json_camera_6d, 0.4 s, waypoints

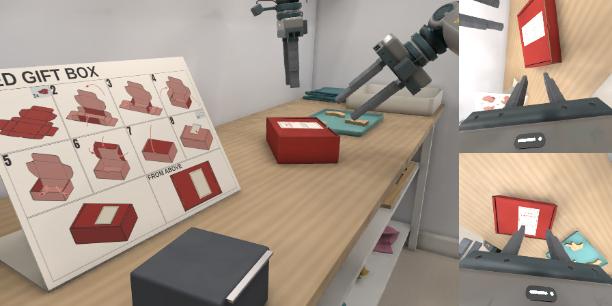R 172 -195 1103, 10 95 29, -4 -29 96, 56. L 273 -107 923, -69 59 42, 71 67 23, 44. Base. Camera 315, 0 -96 -29
{"right": {"position": [0.172, -0.195, 1.103], "rotation": [-0.994, 0.109, -0.007, -0.038, -0.288, 0.957], "gripper": 0.056}, "left": {"position": [0.273, -0.107, 0.923], "rotation": [0.143, -0.456, 0.878, 0.710, 0.666, 0.231], "gripper": 0.044}, "base": [0.000, 0.000, 0.000]}

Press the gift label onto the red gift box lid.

{"done": true}
